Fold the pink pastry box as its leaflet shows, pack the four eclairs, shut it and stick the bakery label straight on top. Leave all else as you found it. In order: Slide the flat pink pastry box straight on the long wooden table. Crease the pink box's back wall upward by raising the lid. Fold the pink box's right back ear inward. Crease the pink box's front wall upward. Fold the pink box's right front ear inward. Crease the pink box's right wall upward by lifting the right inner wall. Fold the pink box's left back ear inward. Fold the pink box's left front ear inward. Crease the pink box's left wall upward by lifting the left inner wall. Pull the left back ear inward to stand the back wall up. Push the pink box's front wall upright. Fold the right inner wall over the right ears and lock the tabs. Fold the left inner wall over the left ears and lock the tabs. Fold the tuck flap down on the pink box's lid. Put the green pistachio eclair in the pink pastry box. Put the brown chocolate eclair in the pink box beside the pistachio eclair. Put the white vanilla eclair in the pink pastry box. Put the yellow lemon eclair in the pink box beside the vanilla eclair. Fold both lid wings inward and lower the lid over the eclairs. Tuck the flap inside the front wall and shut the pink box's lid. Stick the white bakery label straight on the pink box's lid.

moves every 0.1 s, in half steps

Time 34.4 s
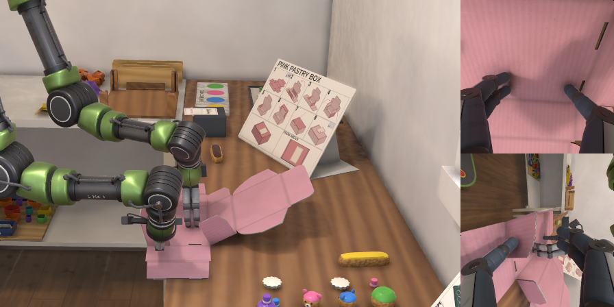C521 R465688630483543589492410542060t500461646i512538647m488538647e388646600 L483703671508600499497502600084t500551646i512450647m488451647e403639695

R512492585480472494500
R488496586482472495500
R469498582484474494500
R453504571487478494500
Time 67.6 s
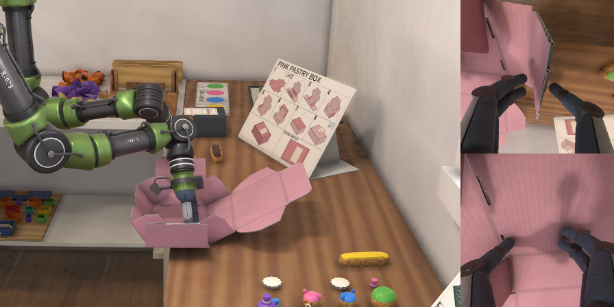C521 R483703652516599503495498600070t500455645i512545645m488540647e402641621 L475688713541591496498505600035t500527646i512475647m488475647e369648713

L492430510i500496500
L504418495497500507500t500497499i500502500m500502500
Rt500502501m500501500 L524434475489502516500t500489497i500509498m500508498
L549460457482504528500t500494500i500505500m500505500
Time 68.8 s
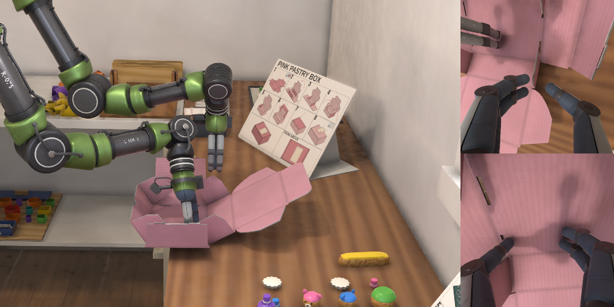C521 R483703652516599502495499600071t500455645i512545645m488542647e402641621 L498681697497597476496524597025t500522646i512480646m488479647e413637706

L544538486499500517500
L519518493
hold
hold
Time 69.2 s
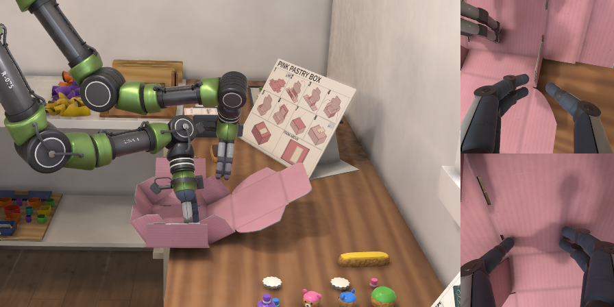C521 R483703652516599502495499600071t500455645i512545645m488542647e402641621 L501684696492597476495524597026t500522646i512479646m488479647e422632705

hold
L498522494
L494544490500498500500
L490562485
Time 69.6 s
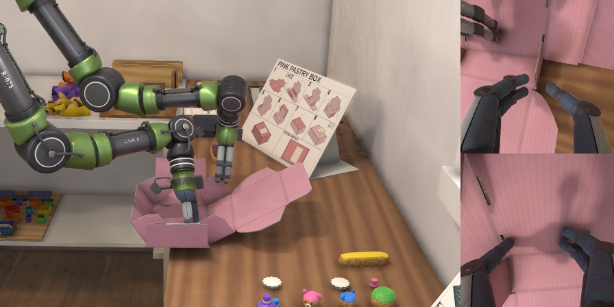C521 R483703652516599502495499600071t500455645i512545645m488542647e402641621 L501688695492597476494524597026t500522646i512479646m488479647e421632705

L490564485
L492548488
hold
hold
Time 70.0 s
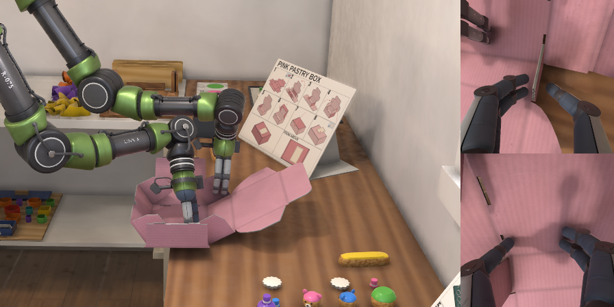C521 R483703652516599502495499600071t500455645i512545645m488542647e402641621 L499695694492597476494524597026t500522646i512479646m488479647e420632704

Lt500496500i500504500m500504500
Lt500495500m500505500
Lt500495500i500505500m500505500
Lt500495500i500505500m500505500
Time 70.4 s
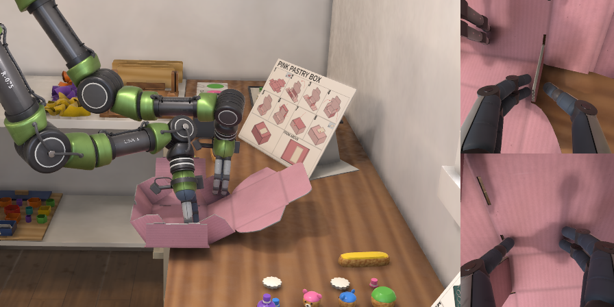C521 R483703652516599502495499600071t500455645i512545645m488542647e402641621 L499695694492597476494524597017t500517646i512483646m488484647e420633704

Lt500495500i500505500m500505500
Lt500495500i500505500m500505500
Lt500495500i500505500m500506500
Lt500495500i500505500m500506500
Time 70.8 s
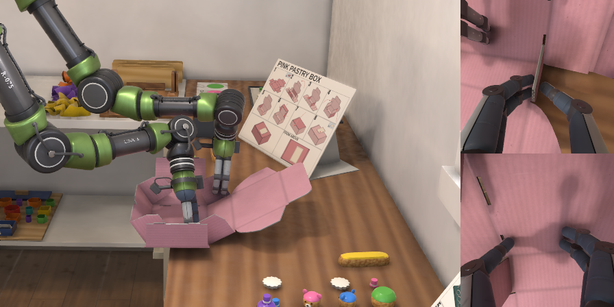C521 R483703652516599502495499600071t500455645i512545645m488542647e402641621 L499695694492597476494524597005t500512646i512489647m488489647e420633704

Lt500495500i500505500m500506500
Lt500495500i500505500m500506500
Lt500500499i500505500m500501499
Lt500495498i500503499m500505498
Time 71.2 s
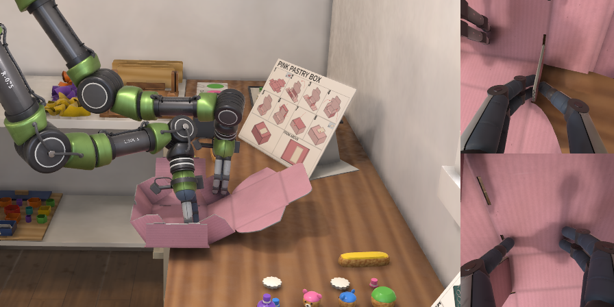C521 R483703652516599502495499600071t500455645i512545645m488542647e402641621 L499695694492597476494524597001t500510646i512493647m488492648e420633704

Lt500487493i500508496m500512494
Lt500479489i500513493m500517492
Lt500478488i500514492m500518491
Li500514492m500518491
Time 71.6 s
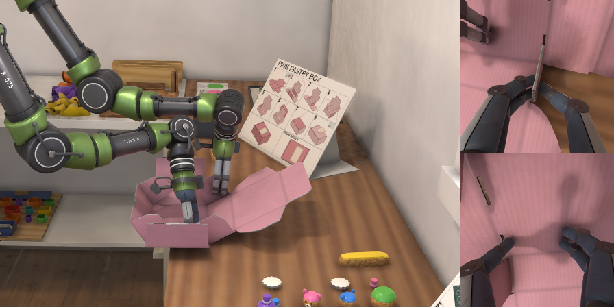C521 R483703652516599502495499600071t500455645i512545645m488542647e402641621 L499695694492597476494524597000t500507645i512494646m488493647e420633704

hold
hold
Li500515493m500519491
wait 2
L499498498
R498522497t500501501m500501500
R498504497t500500501i500499502m500502500 L497498499
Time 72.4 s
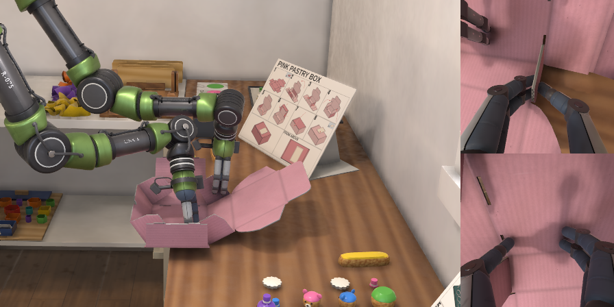C521 R483703652515599502495499600071t500455645i512545645m488542647e402641621 L499695694493597476494524597000t500507645i512493646m488493647e420633704

R498480497t500498501i500501502m500504500 L497498499
R498444497t500497500i500502501m500505499
R496408498502500496500t500504500i500495501m500496500
R486398504509500487500t500512500i500488500m500488500
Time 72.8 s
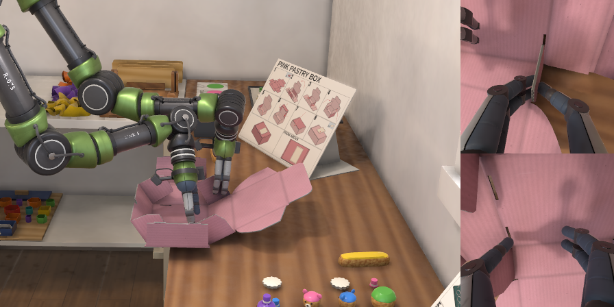C521 R484695652516599503495498600071t500455646i512544647m488544647e401642620 L500695694492597476494524597000t500507645i512493646m488493647e419633704

R473410510515502476500 L493496500501500497500
R463426509524504470500t500512500i500488500m500488500 L487496499500500486500
R459436507528508470500t500512500i500488500m500488500 L480494499502500473500
R456446498534514478500t500512500i500488500m500488500 L475494497502498463500
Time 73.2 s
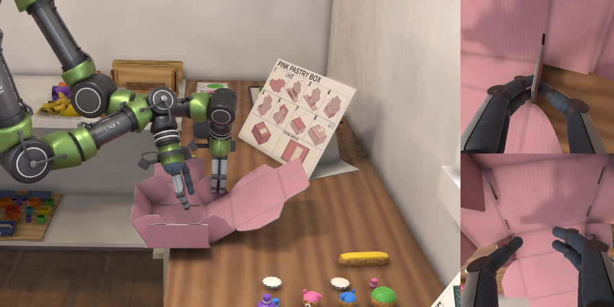C521 R479682653531594514496486599041t500470646i512529647m488529647e392645615 L498695694500597476496524597000t500507645i512493646m488493647e415636704

R449454490536518486500t500512500i500487500m500487500 L472492497502498456500
R444460483539522494500t500505499i500496499m500496499 L470494498501498454500
R442464480541524497500t500514495i500489497m500489497 L468494499501500454500
R442470483542524499500t500502499i500498499m500498499 L468496499501500454500
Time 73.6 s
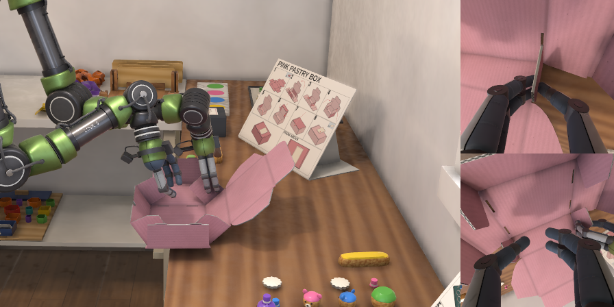C521 R470676651538588530507465594018t500483644i512519645m488518645e382647608 L494694693524594477501523597000t500507645i512493646m488493647e398643706

R439480487542522499500t500509497i500493498m500493498 L468498499503500453500
R438492492543520501500t500497502i500500501m500501501 L470502498503500453500
R436502496543520501500t500502500i500498500m500498500 L468504499501500454500
R433510500544518502500t500495503i500502502m500502502 L468506499502500456500
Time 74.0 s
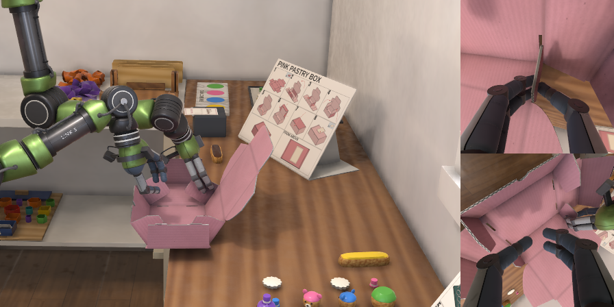C521 R461674651542579545517444581015t500484644i512517645m488516645e370647600 L490693693548585479506521598000t500507645i512493646m488493647e381647709

R433512503544518502500 L468508499502500456500
R433514503544518502500t500497501m500502501 L470512498502500456500
R433514503543518501500 L470514498501500454500
R436516503545520500500 L470516498501500454500
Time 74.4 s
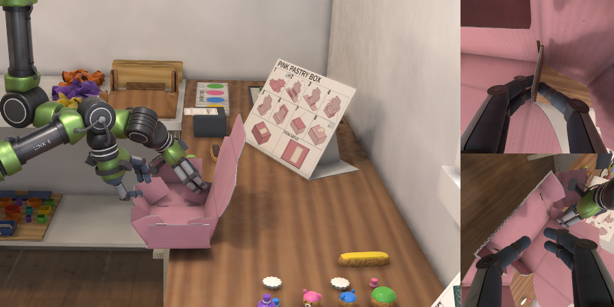C521 R450676651547566558525427564020t500481645i512518647m488518647e355645593 L486694693567571480511518598000t500507645i512493646m488493647e367647713

R441522507544520498500 L470518498501500457500t500481490i500515492m500519490
R454538513542522495500 L478516500501500468500
R465556520538524490500
R475568523536526486500
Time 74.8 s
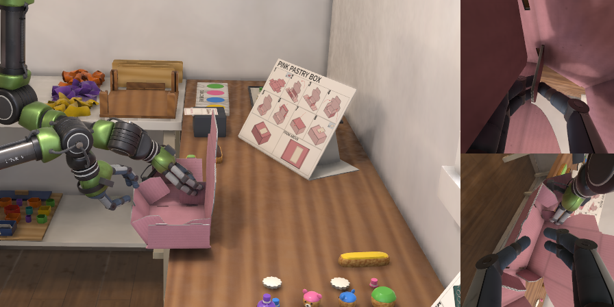C521 R443682654557550565528414542020t500481645i512518647m488518647e342641586 L484695693579558480514515598000t500507645i512494646m488493647e358647717

R480570525535526485500 L498508501
R485552517527518490500
hold
hold
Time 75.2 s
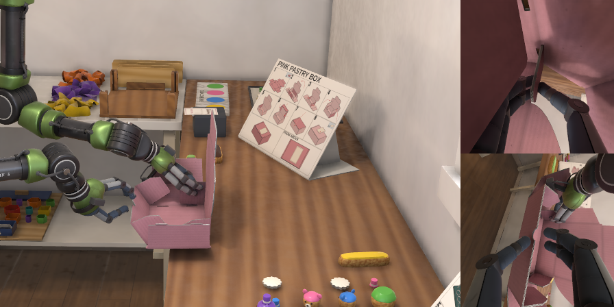C521 R441689656566538565527407527020t500481645i512518647m488518647e338638580 L484695693579558480514515598000t500507645i512494646m488493647e358647717

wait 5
R500500500
hold
hold
R507512522504504495500
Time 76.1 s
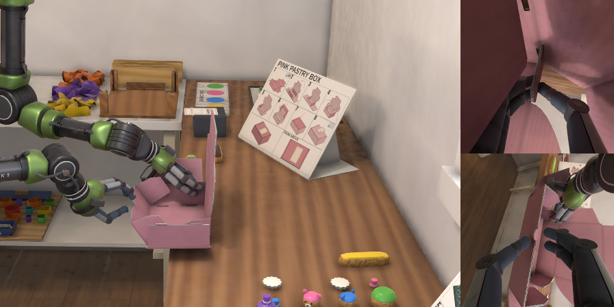C521 R441690656566538565527407526020t500481645i512518647m488518647e337638580 L484695693579558480514515598000t500507645i512494646m488493647e358647717

R515522545508508490500
R519518566
R519504574502504496500
R520490565498502504500
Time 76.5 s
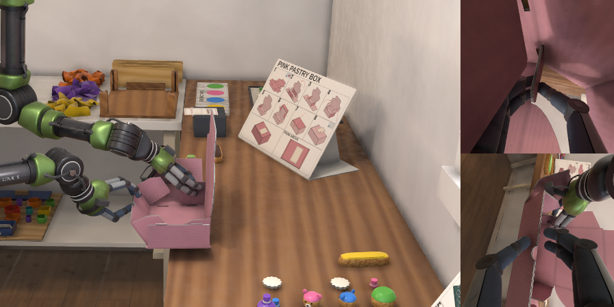C521 R444692666569533564524406523020t500481645i512518647m488518647e345640579 L484695693579558480514515598000t500507645i512494646m488493647e358647717

R523482554493502507500
R527480535492500510500
R531478523490500511500
R535482511490500511500
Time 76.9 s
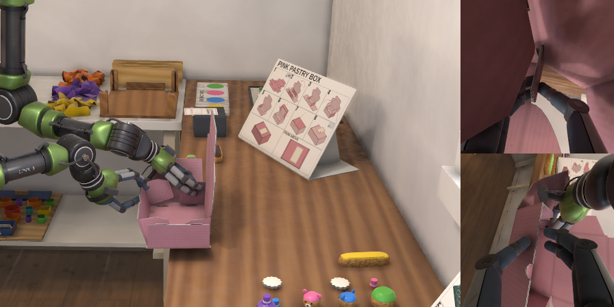C521 R449689672568539562529408527020t500480645i512518647m488518647e352643583 L484695693579558480514515598000t500507645i512494646m488493647e358647717

R536484508490500511500
R528490503493500507500t500501500
hold
hold
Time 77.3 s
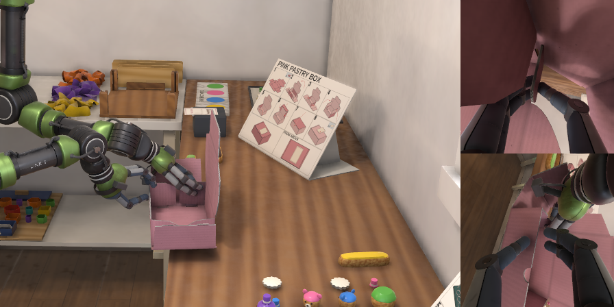C521 R453688672566545561533410530021t500480645i512518647m488518647e356645588 L484695693579558480514515598000t500507645i512493646m488493647e358647717

hold
Rt500502500
hold
L498508501502500496500t500485493i500513494m500517492
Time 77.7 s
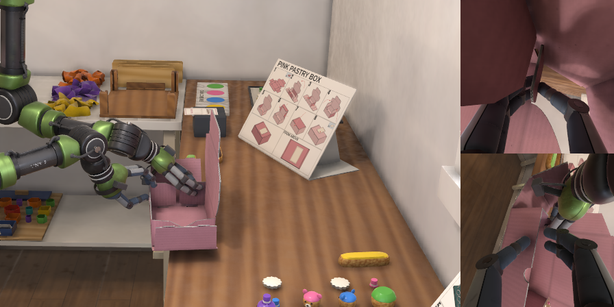C521 R453688672566545561533411530020t500481646i512518647m488518647e356645588 L484695693579558480514515598000t500507645i512493646m488493647e358647717

L498510501502498485500t500487494i500511495m500515493
L496512500503498475500t500489495i500510495m500514493
L496512500502500470500t500490496i500509496m500513494
L496512500503500467500t500491496i500508496m500512494
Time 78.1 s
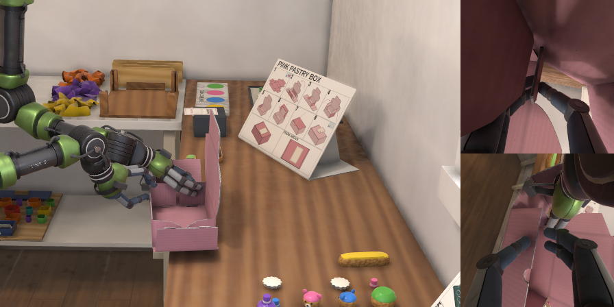C521 R453688672566545561533410530020t500481646i512518647m488518647e356645588 L483695693586547481515512598000t500508645i512493646m488493647e356646718

L498514501503500467500i500507497
L497512499503500472500t500491497
L497510499501500480500t500492497m500511494
hold
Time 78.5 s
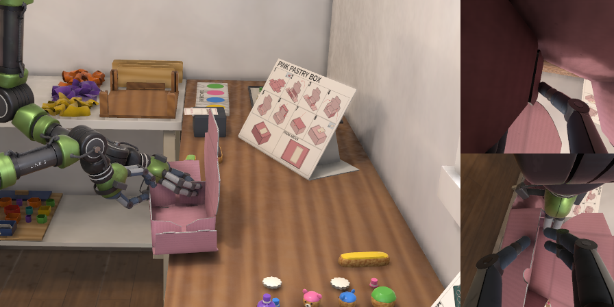C521 R453688672566545561533410530020t500481646i512518647m488518647e356645588 L483695692592535481516509598000t500508645i512493645m488493647e355646719

Li500507498m500511495
Lm500510495
L501514502502500496500t500492497i500506498
hold
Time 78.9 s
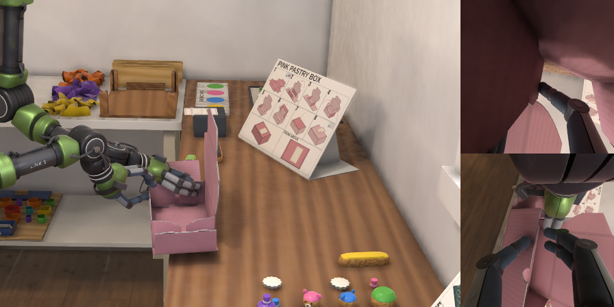C521 R453688672566545561533410530020t500481646i512518647m488518647e356645588 L483695692592535481517509598000t500508645i512493646m488493647e355646719

hold
hold
R491506487502500496500
R480512472507500493500t500502499
R469520458510500489500
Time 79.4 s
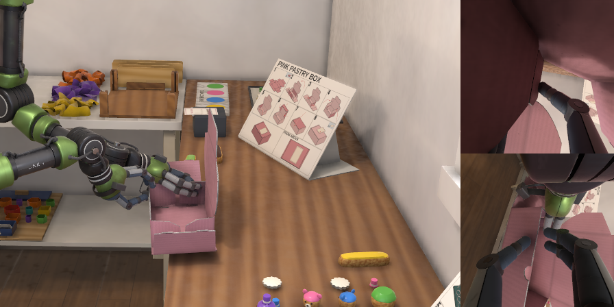C521 R452688671567543561531410529019t500482645i512518647m488518647e354644586 L483695692592535481517509598000t500508645i512493646m488493647e355646719

R465520449510498489500t500497500i500503500m500503500
R474512434506484494500
R488500418502470499500t500496501
R499490406498460501500t500498500
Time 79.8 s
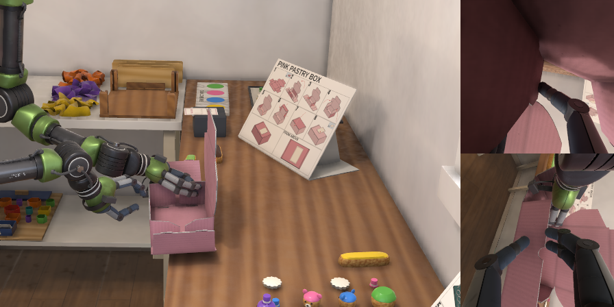C521 R447691661564538567526408528024t500479645i512521647m488520647e344641584 L483695692592535481517509598000t500508645i512493646m488493647e355646719

R501486402497454502500 L500514504
R502486404495452503500
R505488404495450503500
R507490407497450502500
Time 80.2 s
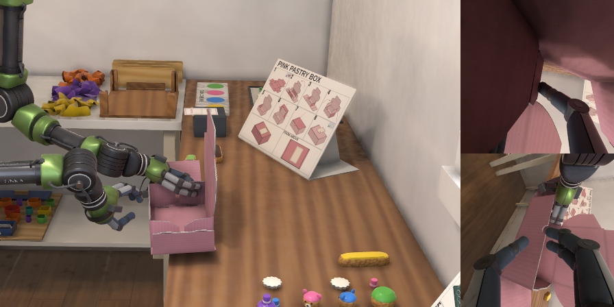C521 R447689646545541580520409536025t500478645i512521647m488521647e341642599 L483695692592535481517509598000t500508645i512493646m488493647e355646719

R509494411497450502500
R510498415496450500500
R510500415496450500500
R512500414496450500500
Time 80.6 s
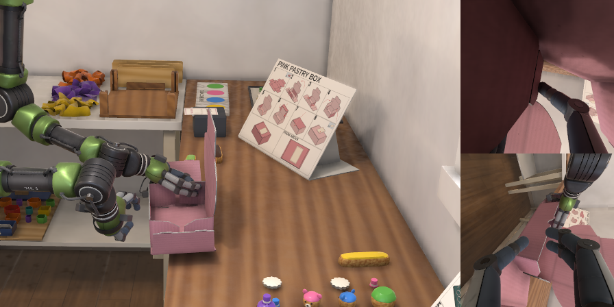C521 R448688632522542588509409541025t500478645i512521647m488521647e353645606 L483695692592535481517509598000t500508645i512493646m488493647e355646719

R517502411496452498500
R528506399500460488500
R543514385504468476500
R552518374507474467500
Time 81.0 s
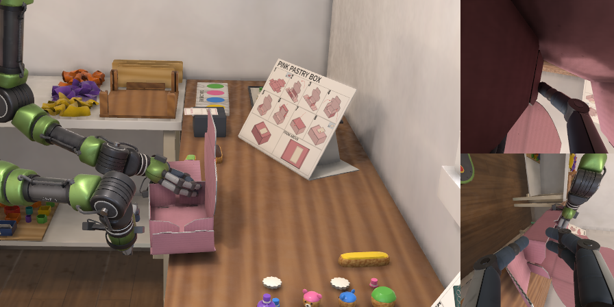C521 R451689616503542591495409542025t500478645i512521647m488521647e368647604 L483695692592535481517509598000t500508645i512493646m488493647e355646719

R560520371510478463500
R573520387510482463500
R588520411510488463500
R609522444507494462500
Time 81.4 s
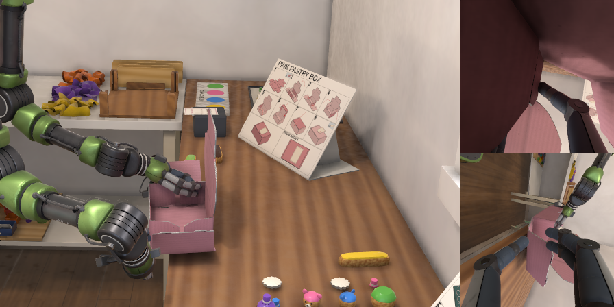C521 R462692598500536593472410534025t500478645i512521647m488521647e383647596 L483695692592535481517509598000t500508645i512493646m488493647e355646719

R625522470507500462500
R637522488506502465500
R634520497506504468500
R598514501504504476500
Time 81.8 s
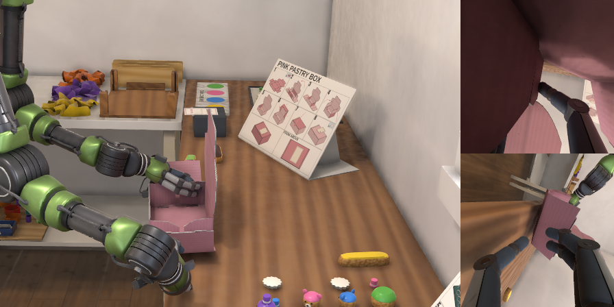C521 R482695593506531595455416530025t500478645i512521647m488521647e398643587 L483695692592535481517509598000t500508645i512493646m488493647e355646719

R556506502
Lt500491496m500508497
hold
hold
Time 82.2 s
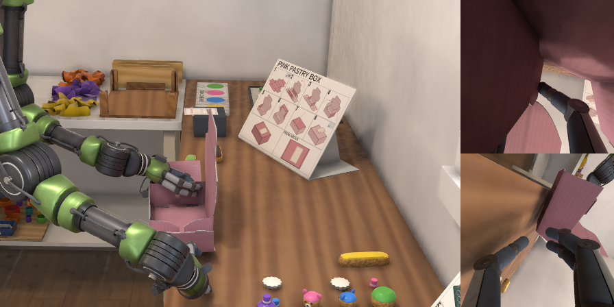C521 R490696593509530595450419530025t500478645i512521647m488521647e403641585 L483695692591536481517509598000t500508645i512492646m488492647e355646719

hold
hold
R503500519502498499500 Lm500510495
R507500536502496496500
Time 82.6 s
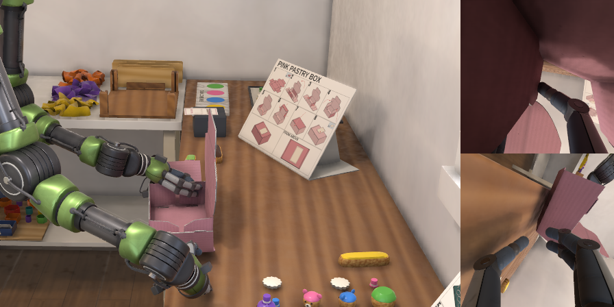C521 R490696595509529595450419530025t500478645i512521647m488521647e403641586 L483695692592535481517509598000t500508645i512492646m488492647e355646719

R508500550506492494500
R508500554506492494500
R508500557506492494500
R510500556506492494500t500496500i500504500m500504500
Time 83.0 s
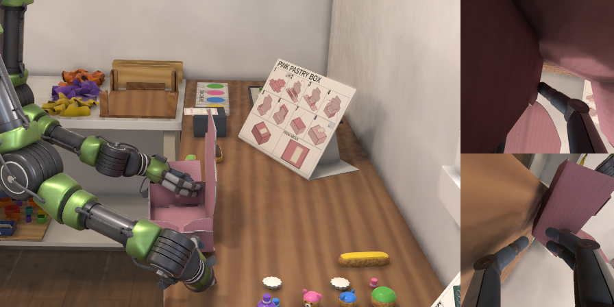C521 R491696603506526596446420525025t500478645i512521647m488521647e404641588 L483695692592535481517509598000t500507645i512492646m488492647e355646719

R506496553508492495500
R504490550509492496500t500496500
R501488549511494495500
R499486546512496497500t500496500i500503500m500505500
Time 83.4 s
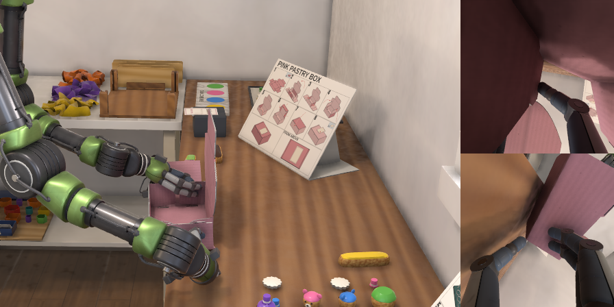C521 R492695611502521598443420519033t500474645i512525647m488524647e405641589 L483695692591536481517509598000t500508645i512492646m488492647e355646719

R495490537513506506500t500494500i500506500m500509500
R492492524516516518500i500507500m500507500
R489496516518524529500i500507500m500504500
R487496513519528533500i500506500
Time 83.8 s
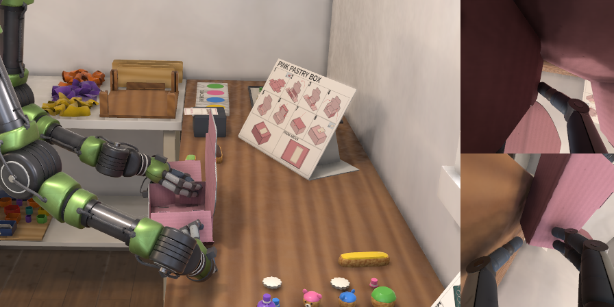C521 R491694615509513599452413515045t500468645i512531647m488532647e402642591 L483695692592535481517509598000t500507645i512492646m488492647e355646719

R486496511519528533500t500499500
R485496510519528533500
R485496510520528535500
R486496511520530535500
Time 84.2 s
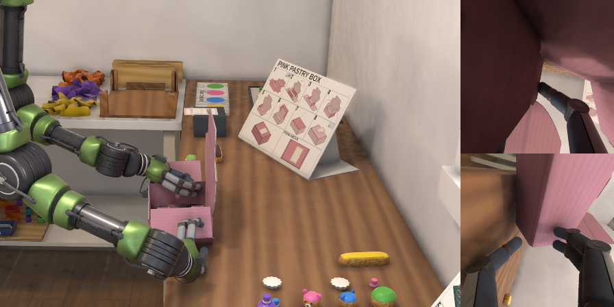C521 R489693616523505597472405511047t500468645i512533647m488532647e397644593 L483695692592535481517509598000t500507645i512492646m488492647e355646719

R488496510520530535500
R486496511520530535500i500499500
R486498511520528535500
R485496514516526532500t500497500i500501500m500502500
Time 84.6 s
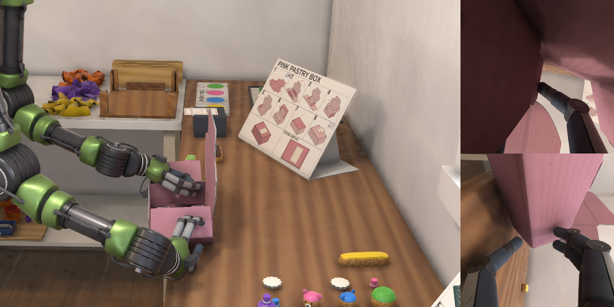C521 R488692618538501593492400504046t500468645i512533646m488532647e390646595 L483695692592535481517509598000t500507645i512492646m488492647e355646719

R489494519502516522500
R493488526486502511500t500496500
R496484531472492501500
R498480534466486498500i500501500m500501500
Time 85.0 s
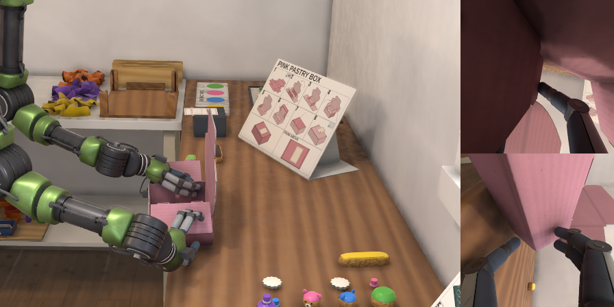C521 R487690621540510591498401511051t500465645i512534646m488533647e385647598 L483695692592535481517509598000t500507645i512492646m488492647e355646719

R495484534463488498500
R497486533463490498500i500501500
R497488533464490499500
R497488533466492498500
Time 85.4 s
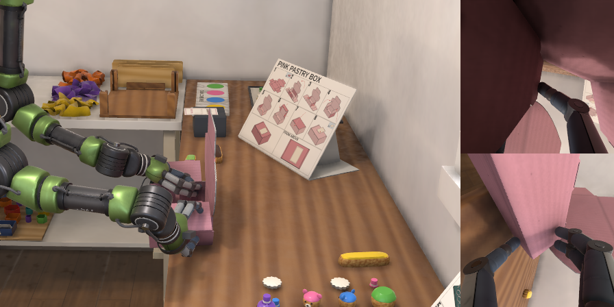C521 R486689626534528590497405531053t500464645i512535646m488534647e383647600 L483695692592535481517509598000t500507645i512492646m488492647e355646719

R497488533466492498500
R496490531466492498500
R496492531466492498500i500499500
R496496531463494498500t500501500
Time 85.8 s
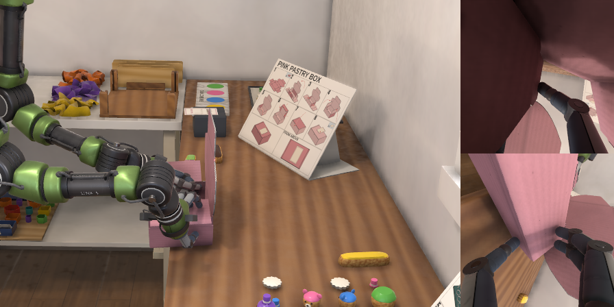C521 R485687631531545584494413548053t500464645i512536646m488534647e382647601 L483695692592535481517509598000t500507645i512492646m488492647e355646719

R496498531463496498500
R498500530463496498500i500498500
R498500530465496497500
R497502528463496498500i500499500
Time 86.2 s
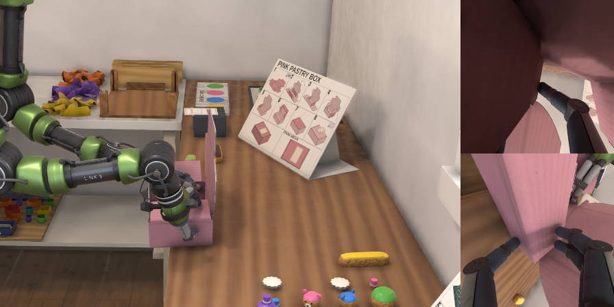C521 R485688635530560574492424565053t500464645i512536647m488534647e381647602 L483695692592535481517509598000t500507645i512492646m488492647e355646719

R496504524463498498500t500506499i500495499m500495499
R497508518462500496500
R498510515461500494500
R497510514459500495500t500504500i500494500m500497500
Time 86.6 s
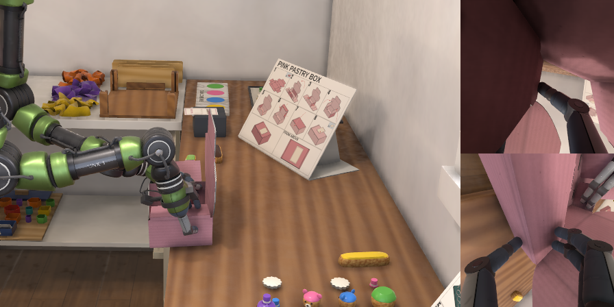C521 R485689637531574559490440580046t500469645i512534646m488529646e381647603 L483695692592535481517509598000t500507645i512492646m488492647e355646719

R498510511461500494500i500494500m500497500
R497510507462500496500t500503500i500494500
R498512504463500495500t500503500i500494500m500497500
R499514503465500497500t500504500m500497500
